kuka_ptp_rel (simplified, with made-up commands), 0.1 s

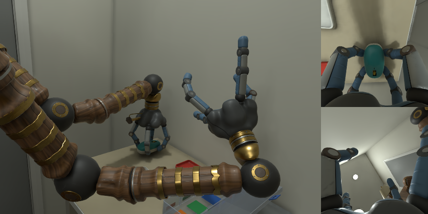R joints -17 28 60 91 108 -105 -149, 673 -277 1224, 23 78 58, -96 28 0, 132, tips 0 -76 179, 146 0 158, 0 76 179, -146 0 158. L joints -47 44 60 79 -38 -101 -57, 741 103 834, 1 0 -100, -73 69 0, 70, tips 0 45 177, 46 -4 177, 2 -44 177, -43 3 177. Torso joints 402. Camera 130 -756 1366, 58 75 -31, 81 -59 7

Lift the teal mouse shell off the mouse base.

R: GRIP(131.8)
L: PTP_REL {A1 0.01, A2 0.62, A3 -0.78, A4 1.30, A5 -0.48, A6 -1.81, A7 -0.36}
L: GRIP(54.5)
L: SET_index({index_x 0.0, index_y 1.1, index_z 0.0})
